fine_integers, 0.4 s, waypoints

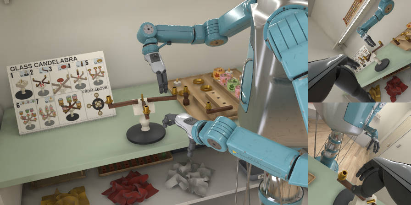R 430 -208 197, -8 -1 -100, -35 94 2, 27, tips 15 26 124, 21 68 126, 4 67 125. L 325 113 173, 39 -37 -84, -62 57 -54, 96, tips 15 12 123, 21 -106 124, 4 -106 125. Base. Camera 171 1050 763, 21 -87 -44, -98 -19 -8
43012,-20763,19695,5485,-30079,-117,2667,1487,2598,12417,2099,6801,12556,408,6729,12494,32504,11348,17326,-11235,25858,-7583,9600,1514,1197,12310,2121,-10567,12424,410,-10621,12529,0,0,0

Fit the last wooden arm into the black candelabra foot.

36809,-19960,23504,5582,-30586,-60,2699,1499,2610,12418,2104,6809,12554,415,6754,12480,32492,11349,17326,-11233,25858,-7580,9600,1513,1197,12310,2122,-10566,12424,410,-10619,12530,-5,0,0
